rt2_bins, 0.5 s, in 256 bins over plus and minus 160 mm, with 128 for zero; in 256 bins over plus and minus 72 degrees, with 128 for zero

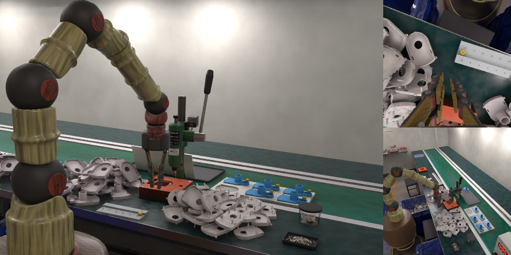R 531 -38 111, 2 0 -100, -39 92 -1, 13. Base. Camera -725 -763 596, 89 42 -20, 43 -90 3

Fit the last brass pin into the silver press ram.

0 103 148 101 128 131 108 230 128 128 128
